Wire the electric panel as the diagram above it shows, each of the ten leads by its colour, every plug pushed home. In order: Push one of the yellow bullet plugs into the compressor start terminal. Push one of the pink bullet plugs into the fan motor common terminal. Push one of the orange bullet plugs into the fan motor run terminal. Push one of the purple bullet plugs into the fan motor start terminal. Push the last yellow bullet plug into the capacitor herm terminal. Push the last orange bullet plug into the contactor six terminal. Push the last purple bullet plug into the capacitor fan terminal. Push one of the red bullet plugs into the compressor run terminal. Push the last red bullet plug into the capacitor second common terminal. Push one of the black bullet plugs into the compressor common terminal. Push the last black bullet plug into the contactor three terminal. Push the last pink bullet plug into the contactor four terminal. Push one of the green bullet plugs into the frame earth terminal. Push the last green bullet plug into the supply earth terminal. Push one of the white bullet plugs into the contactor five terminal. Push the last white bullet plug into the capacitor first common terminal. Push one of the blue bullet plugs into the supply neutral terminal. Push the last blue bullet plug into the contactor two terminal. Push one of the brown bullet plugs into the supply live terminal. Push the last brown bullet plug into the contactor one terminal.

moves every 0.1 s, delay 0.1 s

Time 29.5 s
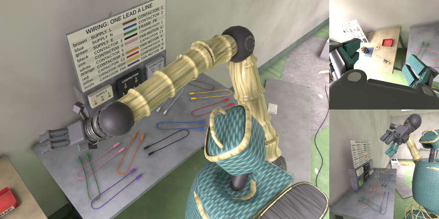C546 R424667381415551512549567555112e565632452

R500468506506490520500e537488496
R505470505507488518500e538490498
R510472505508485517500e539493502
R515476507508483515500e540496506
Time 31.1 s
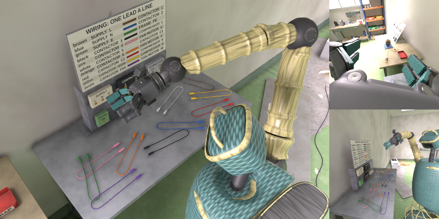C546 R466671412423533445456535583112e627644481

R538546545512493487500e529519515
R537547547512495486500e527519513
R537545550512497486500e526518511
R537544552512499485500e525517510
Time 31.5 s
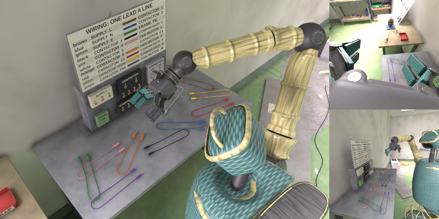C546 R483691431436555446454529584112e640654488

R537543553512502484500e523517509
R536542553511503484500e522517507
R536541552511504484500e521517506
R536539550511505484500e519517506
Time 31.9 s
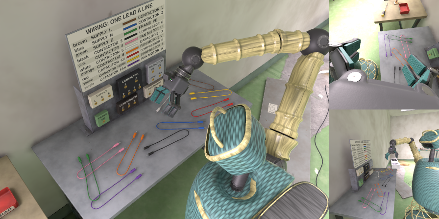C546 R502711457451577459463525590112e651663492

R536537549511505485500e518516505
R536535547510506485500e517515505
R536532544509506486500e516514504
R534529541509506487500e514514503
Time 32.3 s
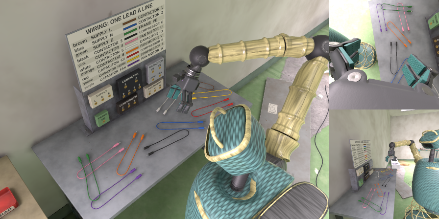C546 R517725475464589472474520595112e659671495

R533527538509506487500e512513503
R531524535509507488500e511512503
R529521532508507489500e510511502
R527519528507506490500e509511502
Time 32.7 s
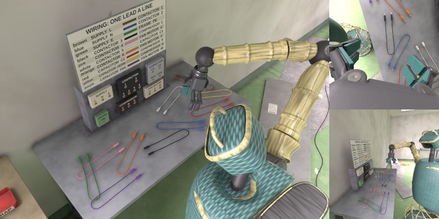C546 R533738492479597486487511599112e666678497

R524517525507505491500e507510502
R521515521506505492500e506508502
R519512518505504493500e505506501
R516510515504504494500e504505501
